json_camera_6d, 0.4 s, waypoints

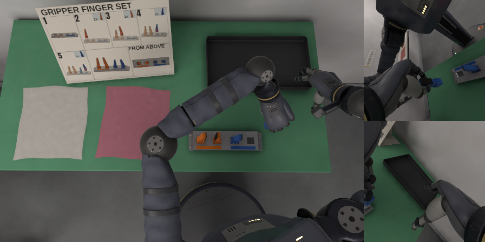R 392 -84 890, 0 25 97, -30 -92 24, 96, tips 15 -12 123, 21 106 124, 4 106 125, -13 107 122, -28 104 102. L 281 2 864, 36 12 92, -29 -93 24, 7, tips 16 -30 124, 16 -58 125, 6 -45 63, -10 -43 56, -22 -42 51. Base. Camera 1040, 0 -25 -97
{"right": {"position": [0.392, -0.084, 0.890], "rotation": [-0.954, 0.290, -0.076, -0.300, -0.924, 0.236], "gripper": 0.096, "thumb": [0.015, -0.012, 0.123], "index": [0.021, 0.106, 0.124], "middle": [0.004, 0.106, 0.125], "ring": [-0.013, 0.107, 0.122], "little": [-0.028, 0.104, 0.102]}, "left": {"position": [0.281, 0.002, 0.864], "rotation": [-0.887, 0.349, 0.303, -0.285, -0.929, 0.236], "gripper": 0.007, "thumb": [0.016, -0.030, 0.124], "index": [0.016, -0.058, 0.125], "middle": [0.006, -0.045, 0.063], "ring": [-0.010, -0.043, 0.056], "little": [-0.022, -0.042, 0.051]}, "base": [0.000, 0.000, 0.000]}

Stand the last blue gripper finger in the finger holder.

{"right": {"position": [0.392, -0.084, 0.890], "rotation": [-0.954, 0.289, -0.077, -0.299, -0.924, 0.236], "gripper": 0.096, "thumb": [0.015, -0.012, 0.123], "index": [0.021, 0.106, 0.124], "middle": [0.004, 0.106, 0.125], "ring": [-0.013, 0.107, 0.122], "little": [-0.028, 0.104, 0.102]}, "left": {"position": [0.249, 0.046, 0.936], "rotation": [-0.919, 0.162, 0.360, -0.074, -0.967, 0.245], "gripper": 0.000, "thumb": [0.017, -0.041, 0.121], "index": [0.018, -0.047, 0.121], "middle": [0.006, -0.045, 0.063], "ring": [-0.011, -0.042, 0.056], "little": [-0.022, -0.042, 0.051]}, "base": [0.000, 0.000, 0.001]}
